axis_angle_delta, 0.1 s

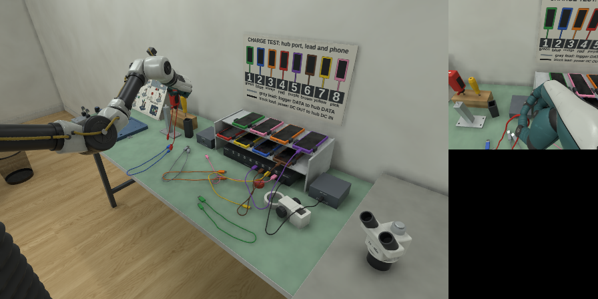R 633 -602 1062, 51 26 -82, 45 -89 0, 0, tips 18 39 107, 19 51 108, 7 45 63, -10 43 56, -22 42 51. Base. Camera -438 -691 1442, 85 -7 -52, -11 -99 -4

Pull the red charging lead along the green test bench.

position: -1.7 -3.2 -0.7; rotation: 0.05 0.11 -0.99 0.8; thumb: 0.2 1.2 -0.7; index: 0.3 -1.1 -0.8; middle: 0.0 0.0 0.0; ring: 0.0 0.0 0.0; little: 0.1 -0.1 0.0
base: 0.0 0.0 0.0
